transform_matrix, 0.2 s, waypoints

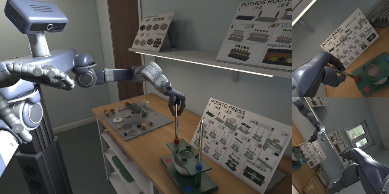R 321 -359 539, 67 23 -71, 36 73 58, 96, tips 15 -12 123, 21 106 124, 4 106 125, -13 107 122, -28 104 102. L 550 150 285, 0 -1 -100, -85 -52 0, 9, tips 16 -32 124, 24 -54 126, 7 -58 126, -10 -40 66, -21 -39 60. Base. Camera 568 -629 675, -19 91 -37, 98 18 -6
right matrix: -0.652 0.359 0.668 0.321 0.639 0.734 0.230 -0.359 -0.407 0.577 -0.708 0.539; gripper: 0.096; thumb: 0.015 -0.012 0.123; index: 0.021 0.106 0.124; middle: 0.004 0.106 0.125; ring: -0.013 0.107 0.122; little: -0.028 0.104 0.102
left matrix: 0.521 -0.854 0.003 0.550 -0.853 -0.521 -0.012 0.150 0.012 0.003 -1.000 0.285; gripper: 0.009; thumb: 0.016 -0.032 0.124; index: 0.024 -0.054 0.126; middle: 0.007 -0.058 0.126; ring: -0.010 -0.040 0.066; little: -0.021 -0.039 0.060
base: 0.000 0.000 0.000

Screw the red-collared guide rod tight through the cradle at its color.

right matrix: -0.650 0.369 0.664 0.320 0.644 0.731 0.225 -0.359 -0.403 0.574 -0.713 0.539
left matrix: 0.027 -1.000 -0.007 0.548 -1.000 -0.027 -0.005 0.149 0.005 0.007 -1.000 0.285; gripper: 0.000; thumb: 0.017 -0.053 0.117; index: 0.022 -0.045 0.121; middle: 0.006 -0.048 0.121; ring: -0.010 -0.040 0.063; little: -0.020 -0.039 0.057
base: 0.000 0.000 -0.001
